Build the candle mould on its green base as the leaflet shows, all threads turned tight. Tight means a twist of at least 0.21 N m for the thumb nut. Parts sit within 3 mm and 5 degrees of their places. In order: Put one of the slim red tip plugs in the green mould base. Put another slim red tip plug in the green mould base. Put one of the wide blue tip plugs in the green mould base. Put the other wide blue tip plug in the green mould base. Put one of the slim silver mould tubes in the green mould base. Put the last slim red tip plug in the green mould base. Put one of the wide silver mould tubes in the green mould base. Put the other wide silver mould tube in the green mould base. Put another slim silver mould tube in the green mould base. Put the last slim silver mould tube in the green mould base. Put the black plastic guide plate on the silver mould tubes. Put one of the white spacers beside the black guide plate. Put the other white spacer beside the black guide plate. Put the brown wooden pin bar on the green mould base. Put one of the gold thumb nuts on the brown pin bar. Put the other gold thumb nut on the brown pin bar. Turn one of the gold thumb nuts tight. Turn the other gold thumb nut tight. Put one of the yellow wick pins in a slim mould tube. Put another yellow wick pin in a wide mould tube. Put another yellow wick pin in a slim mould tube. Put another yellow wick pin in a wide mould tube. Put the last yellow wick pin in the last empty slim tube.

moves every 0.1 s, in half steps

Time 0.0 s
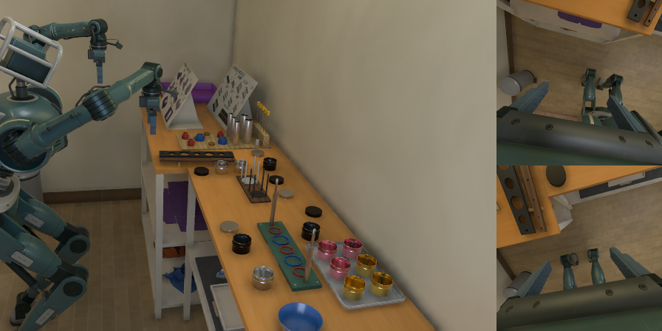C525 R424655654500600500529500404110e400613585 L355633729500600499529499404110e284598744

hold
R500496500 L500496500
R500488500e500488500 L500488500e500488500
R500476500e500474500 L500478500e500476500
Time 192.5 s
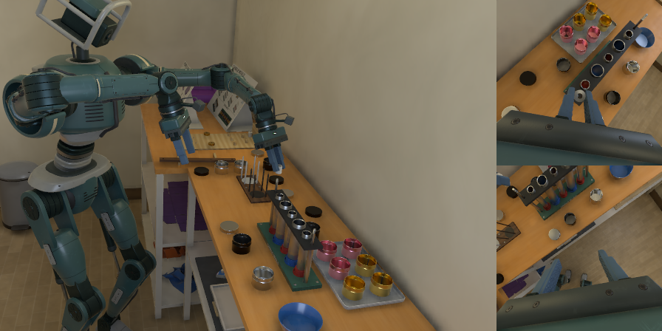C525 R475632541534594497490500401070e399578494 L545652577536587466432500427019e489602663

hold
hold
hold
hold
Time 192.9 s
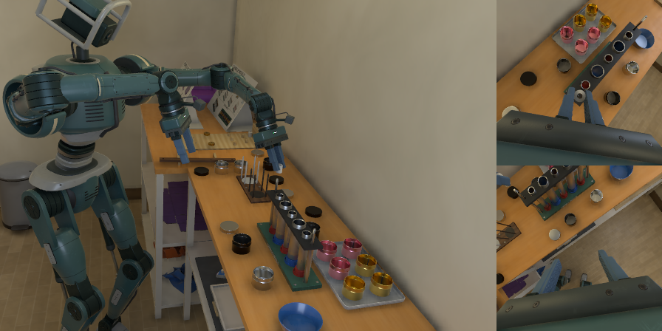C525 R474631542534594497490500401070e400578494 L544651578537586466432500427019e489602663

hold
hold
hold
L500504500
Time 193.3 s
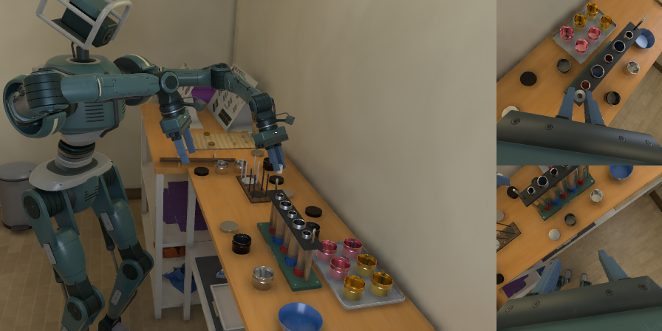C525 R474631542534594497490500401070e400578494 L544651578537586466432500427019e489602663

L498516501
L497528503
L497530503
L498526501
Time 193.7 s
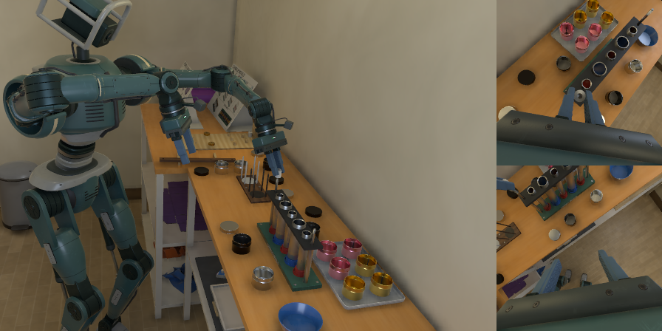C525 R474631542534594497490500401070e400578494 L544656578537586466432500427019e489604663

L500520500
L500520500
L500528500
L502520499
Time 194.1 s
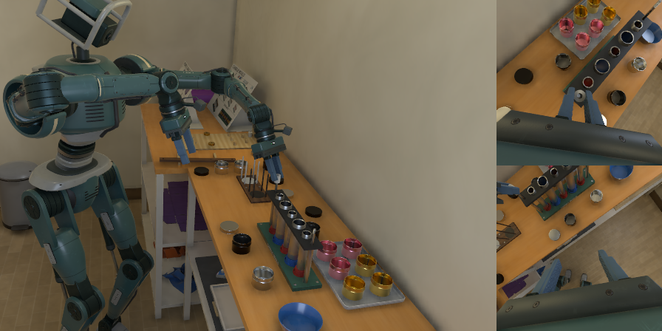C525 R475631542534594497490500401070e400578494 L544661578537587466432500427019e489606663

L500510500
hold
hold
L500504500
L500500500
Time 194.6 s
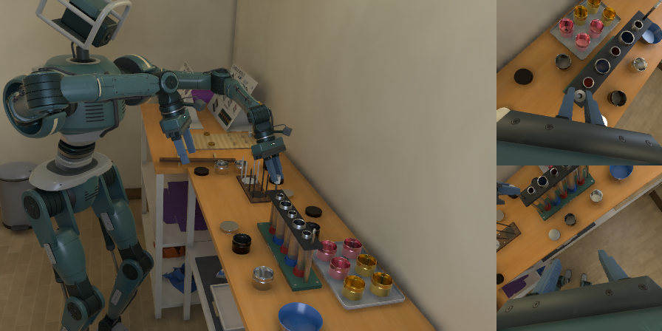C525 R474631542534594497490500401070e400578494 L544661578537586466432500427019e489607663

hold
L500504500
L502504499
hold
L502506499
L500506500
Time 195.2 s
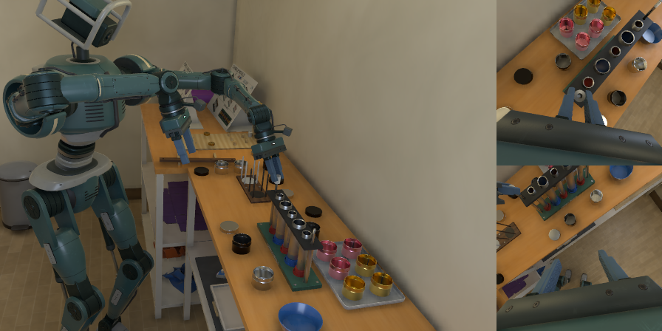C525 R474631542534594497490500401070e400578494 L544661578537586466432500427019e489607663

hold
L499506503
L499508503
L500512500
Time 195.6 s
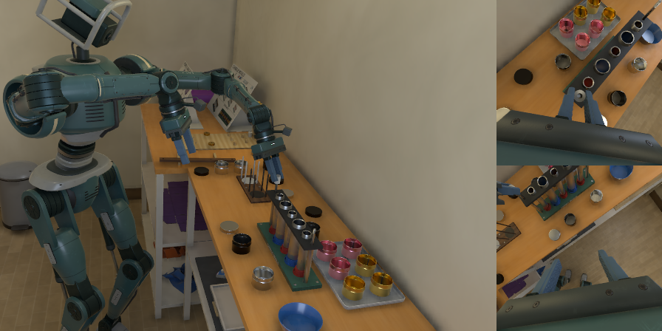C525 R474631542534594497490500401070e400578494 L544661578537586465432500427019e489607664

hold
hold
hold
L501506502
L501502502
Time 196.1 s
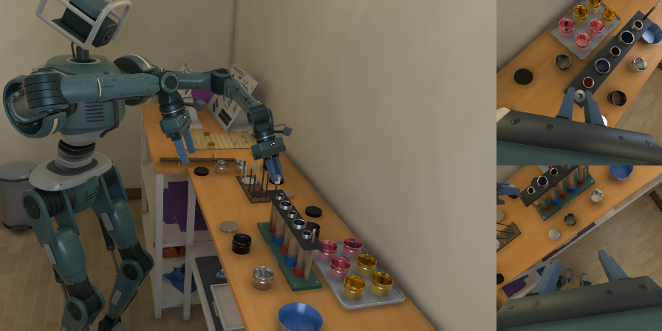C525 R474631542534594497490500401070e400578494 L544661578537586466432500427019e489607663

hold
L503504501
L503506501
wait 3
L500508500
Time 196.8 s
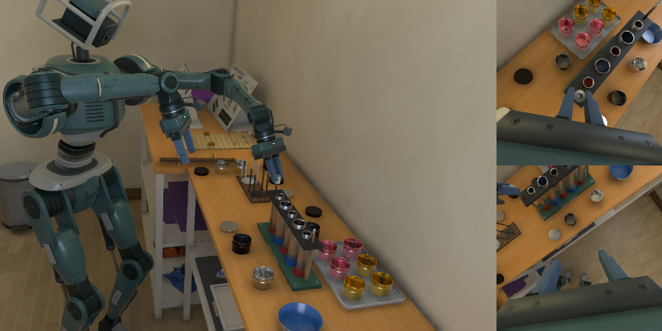C525 R474631542534594497490500401070e400578494 L544661578537586466432500427019e489607663

hold
L500510500
L500512500
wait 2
L501506502
L501502502
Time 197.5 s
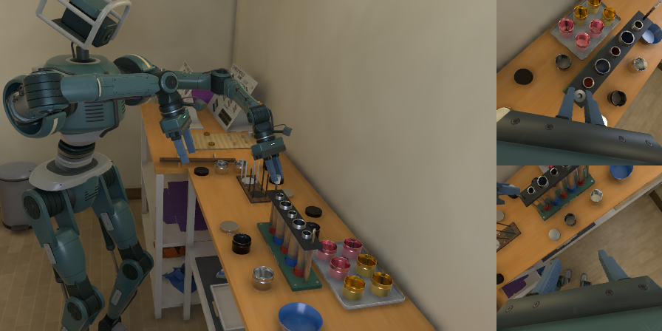C525 R474631542534594497490500401070e400578494 L544661578537586466432500427019e489607663

hold
L501506502
hold
hold
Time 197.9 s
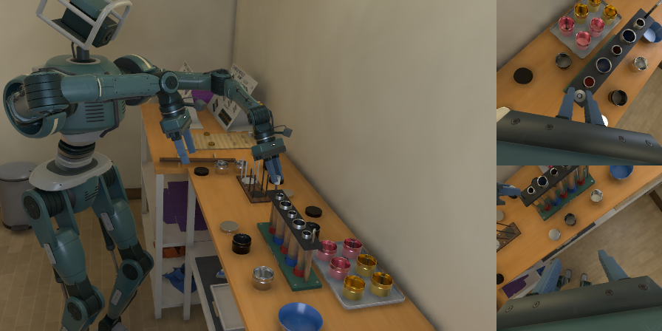C525 R474631542534594497490500401070e400578494 L544662578537587466432500427019e489607663

L500500500
hold
L501500497
L501502496
L499504498
